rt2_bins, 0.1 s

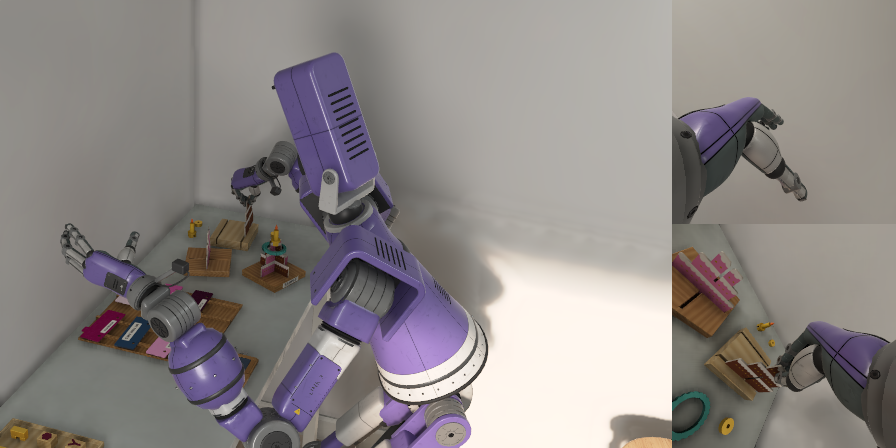R 307 -601 129, -9 -48 -87, 98 -18 0, 0, tips 15 39 124, 24 51 126, 7 52 125, -10 42 57. L 549 133 412, 28 -95 17, -93 -31 -22, 96, tips 15 12 123, 21 -106 124, 4 -106 125, -13 -107 122. Base. Camera 255 1474 1166, -9 -88 -47, -100 5 8

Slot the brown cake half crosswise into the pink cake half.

0 129 130 143 128 128 148 255 128 128 128 128 128 128 128 128 128 128 128 128 128 128 128 128 128 128 0 128 128 128 128 128 128 128 128 128 128 128 128 128 128 128
